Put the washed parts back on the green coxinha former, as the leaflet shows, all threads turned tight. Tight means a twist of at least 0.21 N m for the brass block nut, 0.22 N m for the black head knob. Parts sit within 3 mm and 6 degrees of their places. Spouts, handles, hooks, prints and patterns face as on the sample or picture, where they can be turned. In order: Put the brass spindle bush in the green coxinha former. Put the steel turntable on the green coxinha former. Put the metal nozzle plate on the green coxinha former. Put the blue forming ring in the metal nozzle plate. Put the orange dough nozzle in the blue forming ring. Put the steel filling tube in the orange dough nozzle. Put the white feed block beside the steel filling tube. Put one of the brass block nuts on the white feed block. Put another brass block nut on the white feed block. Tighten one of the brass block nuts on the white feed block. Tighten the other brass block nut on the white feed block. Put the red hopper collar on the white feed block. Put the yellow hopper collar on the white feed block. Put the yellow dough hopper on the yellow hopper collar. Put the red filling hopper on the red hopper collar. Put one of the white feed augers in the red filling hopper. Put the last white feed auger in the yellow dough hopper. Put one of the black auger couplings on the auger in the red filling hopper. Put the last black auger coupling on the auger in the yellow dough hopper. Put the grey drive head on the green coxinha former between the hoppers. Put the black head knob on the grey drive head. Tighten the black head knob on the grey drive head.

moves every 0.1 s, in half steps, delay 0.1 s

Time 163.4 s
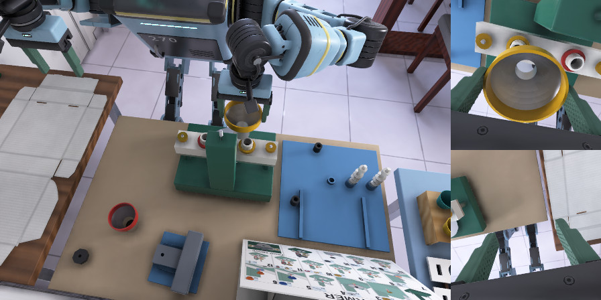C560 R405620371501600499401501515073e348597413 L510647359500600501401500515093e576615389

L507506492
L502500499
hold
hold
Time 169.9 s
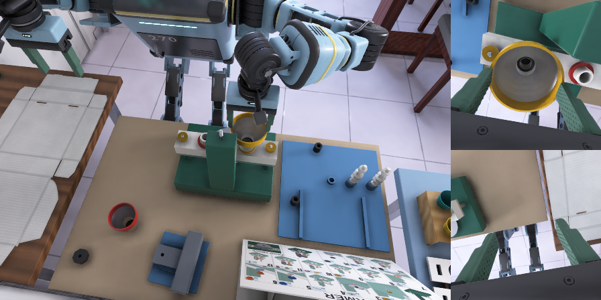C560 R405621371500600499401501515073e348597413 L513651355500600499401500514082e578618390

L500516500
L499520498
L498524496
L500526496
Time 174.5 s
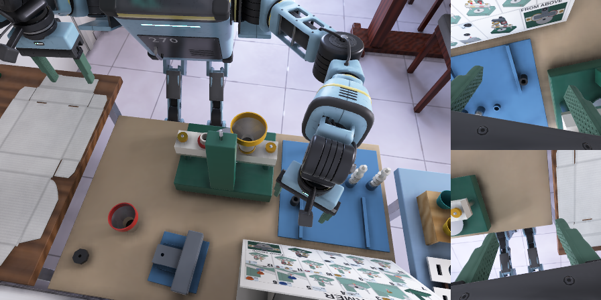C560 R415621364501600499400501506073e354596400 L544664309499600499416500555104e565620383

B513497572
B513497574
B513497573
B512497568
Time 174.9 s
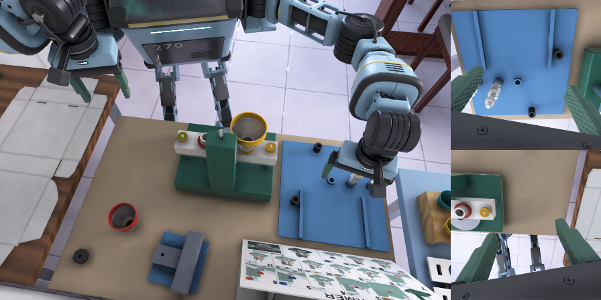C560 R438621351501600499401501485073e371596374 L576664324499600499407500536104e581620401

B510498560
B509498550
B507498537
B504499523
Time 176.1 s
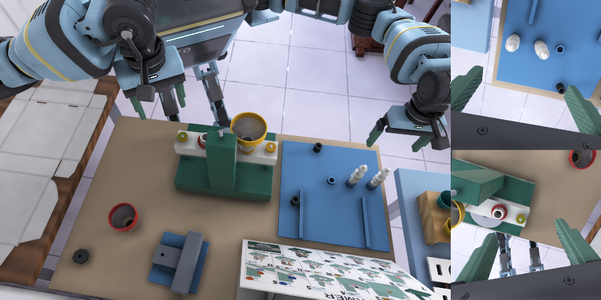C560 R465621344501600499407501463073e395596350 L606664348500600499401500514104e594620424

R468536475500510500500
R457556465500514500500
R454570462500516500500
R454580462500518500500
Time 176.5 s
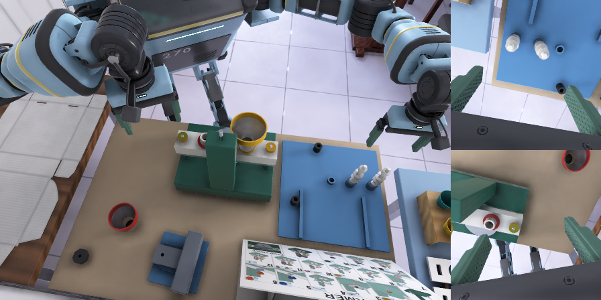C560 R459629338501600499404501470093e389601350 L606664348500600499401500514104e594620424

R454580464500518500500
R454580464500518500500e451540508
R454582462500518500500e454536510
R454580462500516500500
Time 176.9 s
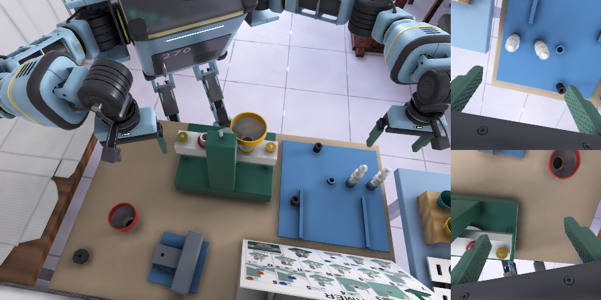C560 R449647330501600499401501484093e378611350 L606664348500600499401500514104e594620424

R454580462500516500500
R454580462500518500500
R454580462500518500500
R454580462500518500500
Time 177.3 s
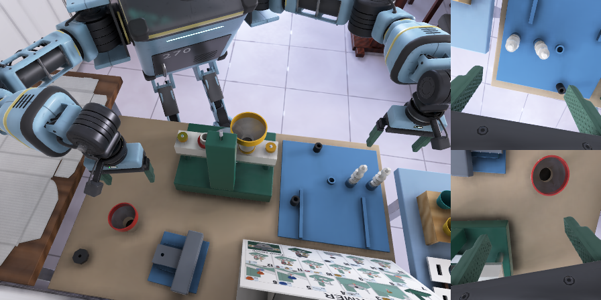C560 R439664322501600499400501496093e369619352 L606664348500600499401500514104e594620424

R456580463500516500500e475526512
R458580467500516500500
R461574469498516501500
R471566476498514501500
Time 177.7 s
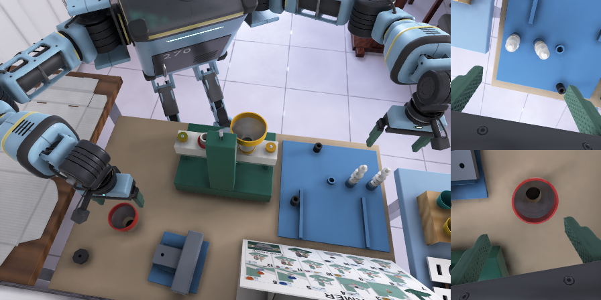C560 R429681315500600499400501508093e364626355 L606664348500600499401500514104e594620424

R481554483500510500500
R489530492500506500500
R496510497
hold
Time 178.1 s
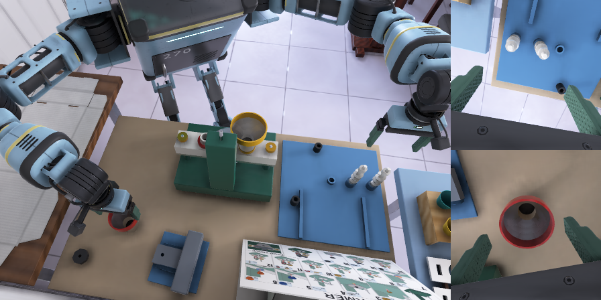C560 R425691312500600499401500515093e362630355 L606664348500600499401500514104e594620424

hold
R501524502
R499546503
R499552503
R500540500
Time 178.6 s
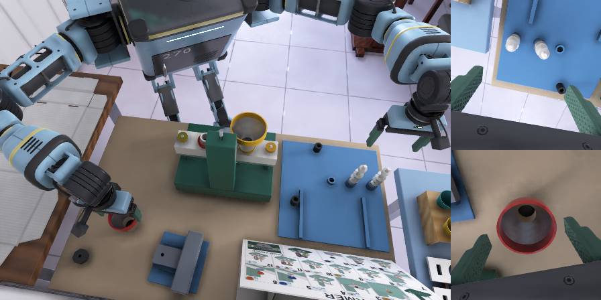C560 R425696312500600499401500514093e362632355 L606664348500600499401500514104e594620424

R500522500
R500508500
Re502492499
hold
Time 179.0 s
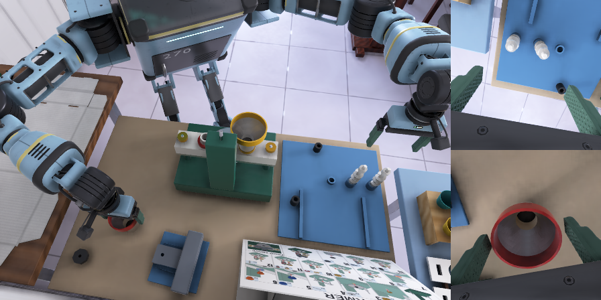C560 R425701312500600499401500514093e363634355 L606664348500600499401500514104e594620424

hold
R499502503500500500460
R500500500500500500460
R500500500500500500460
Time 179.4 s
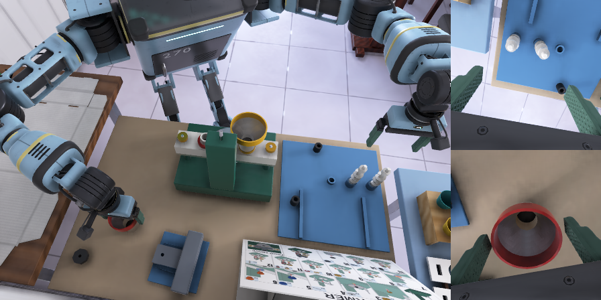C560 R425701312500600499401500514088e363633355 L606664348500600499401500514104e594620424

R500498500500500500490
R500496500500500500490
R500476500500500500490
R504452503
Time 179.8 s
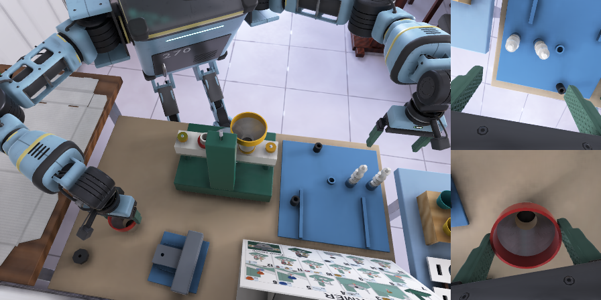C560 R425701312500600499401500514077e363633355 L606664348500600499401500514104e594620424

R518434516
R538426529
R553424542
R559424550e523466487
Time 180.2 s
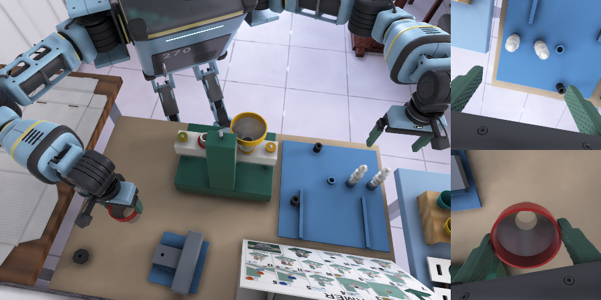C560 R431687316500600499401500515077e363630355 L606664348500600499401500514104e594620424

R559428556
R558428559
R555432560
R553428561500498500500
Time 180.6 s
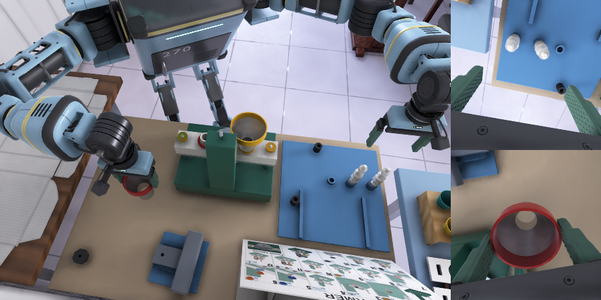C560 R443671328500600499401500515077e369623352 L606664348500600499401500514104e594619424

R552430564e539456488
R551430567e543456489
R554434568e548460489
R562440566e558458488
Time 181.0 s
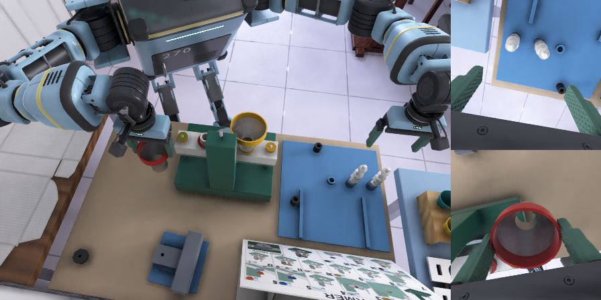C560 R454656342500600499401501514077e377615349 L606664348500600499401500514104e594620424

R573454561e575460487
R585464553e583462488
R587482543
R584496533
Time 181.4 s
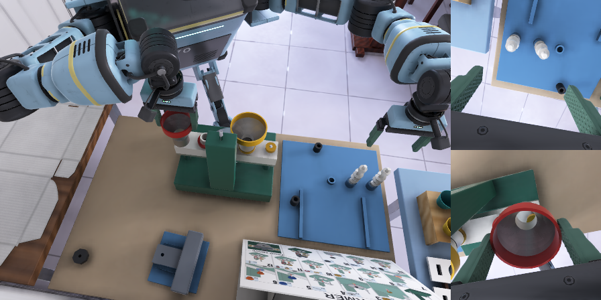C560 R471647355501600499401501514077e393606347 L606664348500600499401500514104e594620424

R566512522
R546520514
R523516507
R507504501
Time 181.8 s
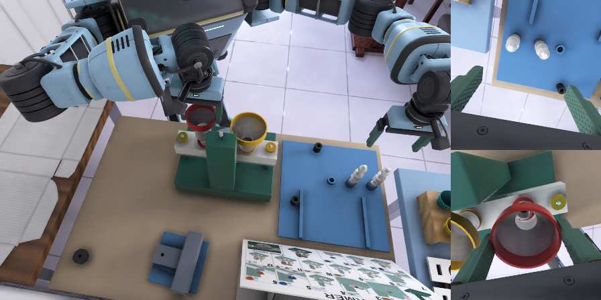C560 R483650359501600499401501514077e408605345 L606664348500600499401500514104e594620424

hold
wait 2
R500500500
R502504499
R502508499
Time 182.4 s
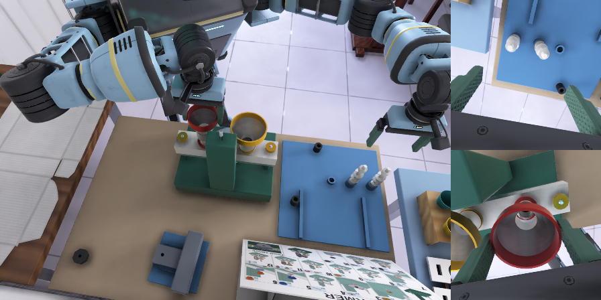C560 R484650359501600499401501514077e408605345 L606664348500600499401500514104e594620424

R502510499
R500510500
R500510500
R500508500
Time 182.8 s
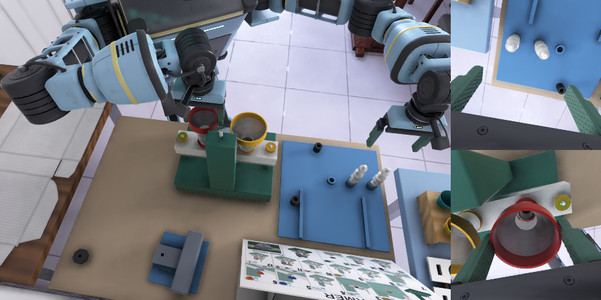C560 R484652359501600499401501514077e409606345 L606664348500600499401500514104e594620424

R500508500
R500510500
R500512500500502500500
R500516500
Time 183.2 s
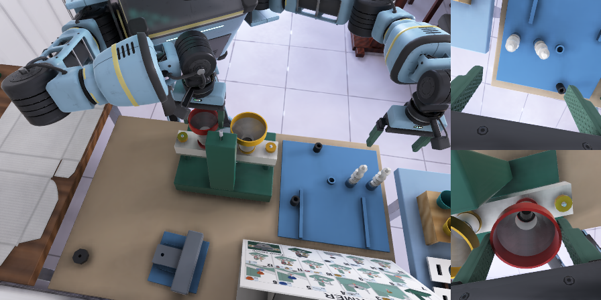C560 R484653359501600499401501514077e409607345 L606664348500600499401500514104e594620424

R500518500
R500518500
R500516500
R499516498
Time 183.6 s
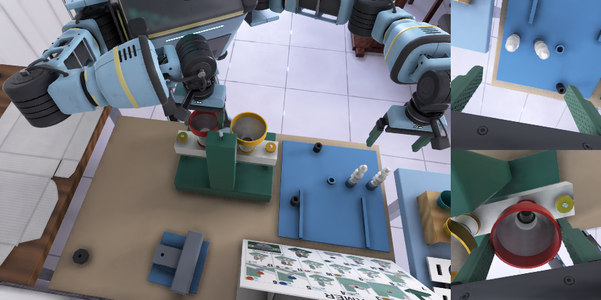C560 R484656359501600499401501515077e409608344 L606664348500600499401500514104e594620424

R499518498
R502518499
R502520499
R502524499
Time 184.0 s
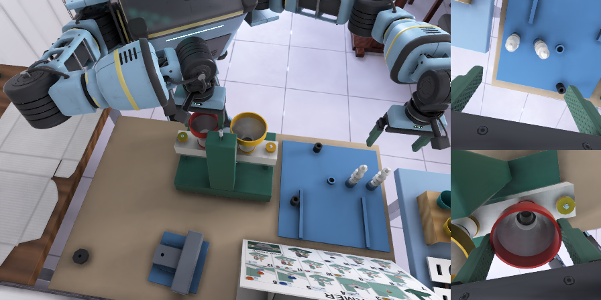C560 R484657359501600499401501515077e408609344 L606664348500600499401500514104e594620424

hold
R502500499
hold
hold
R500500500
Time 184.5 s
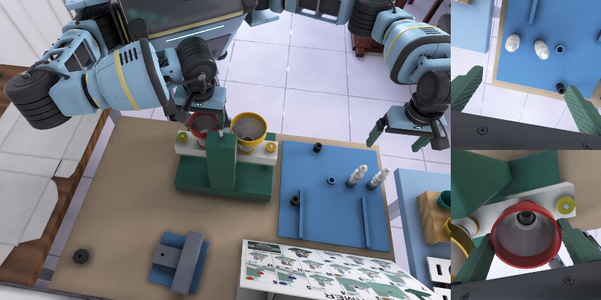C560 R484657359501600499401501515077e409609344 L606664348500600499401500514104e594620424

hold
hold
R500502500500500500511 L500500500500500500460
L500500500500500500460
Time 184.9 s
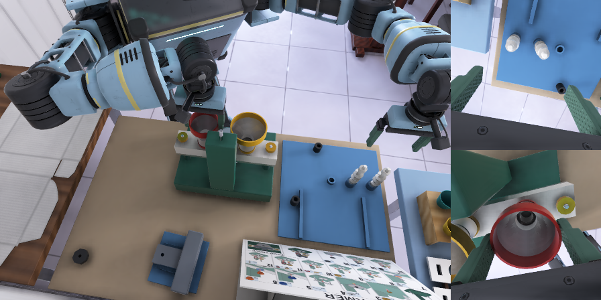C560 R484657359501600499401501515077e409609344 L606664348500600499401500514104e594620424

L500500500500500500460
L500500500500500500460
L500500500500500500463
hold
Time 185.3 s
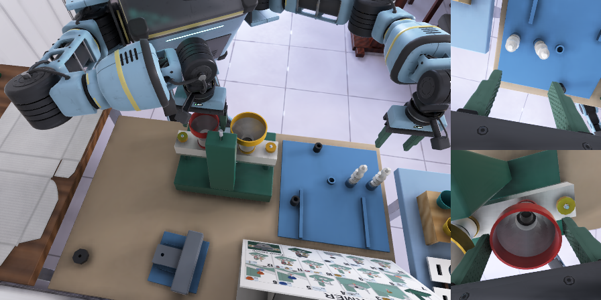C560 R484657359501600499401501515088e409609344 L606664348500600499401500514053e594620424

hold
hold
R500492500 L497506499
R500472500 L485522496
R491452500500496500500 L474540492
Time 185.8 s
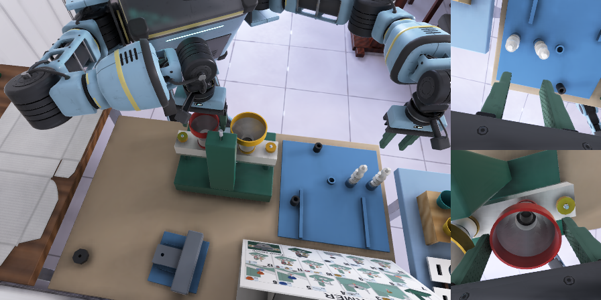C560 R484656359501600499401501515088e409609344 L606664348500600499401500514037e594620424

R463446495500484500500 L468552488502500499500
R431452490500474500500 L468556488
R405474487502470499500 L473552490
R395496487500468500500e396520513 L481540493501500502500
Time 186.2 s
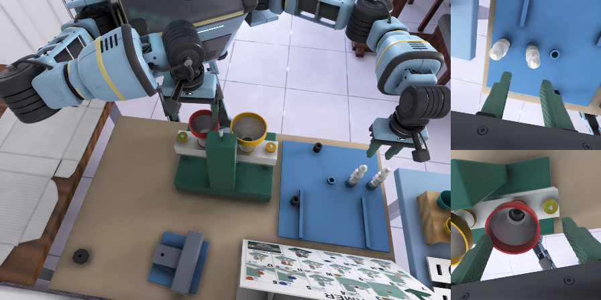C560 R476646358501600499400501505088e402606345 L600674346500600500401500514037e593625422

R392520487500468500500e393526521 L489522496
R398536486501468502500 L497506499500500500500
R405550487501470502500
R420556489501472502500
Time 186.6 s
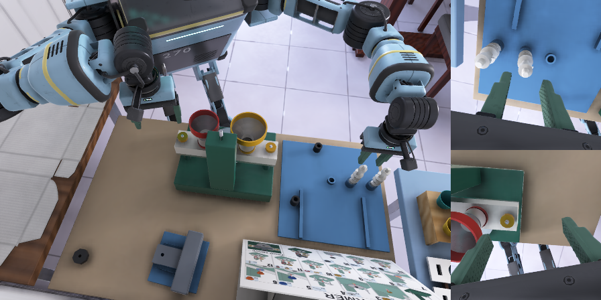C560 R454649355501600499402501481088e379612349 L597680345500600500401500514037e593627422

R441556492500476500500
R463548495500482500500
R483526497
hold
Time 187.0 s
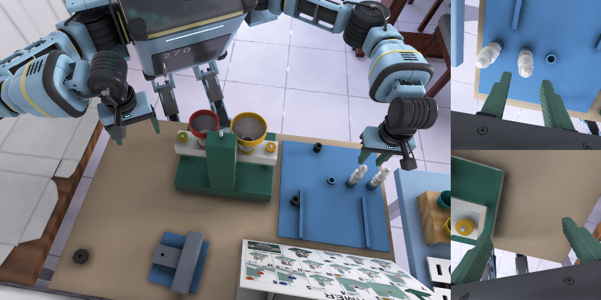C560 R441660353501600500407501464088e365621355 L597680345500600500401500515037e593627422

R500500500
R501500502500498500500
hold
hold
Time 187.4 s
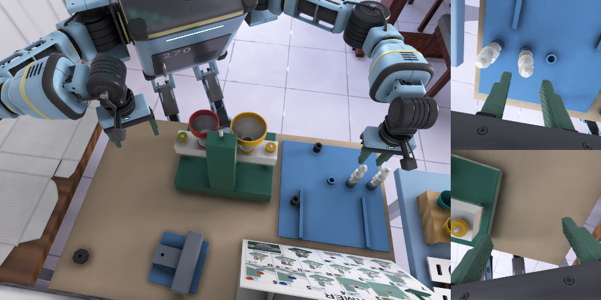C560 R440661353501600500407501462088e364621355 L597680345500600500401500514037e593627422

L500520500
L499540498502500499500
L500548500
L500544500e500514500
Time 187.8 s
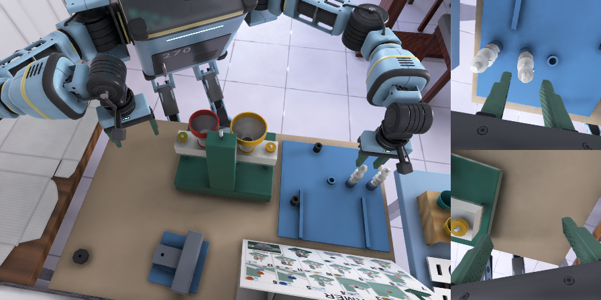C560 R440661353501600500407501462088e364621355 L597685345500600501401500514037e593629421

L500538500
R500500500 L500528500
L500514500
hold
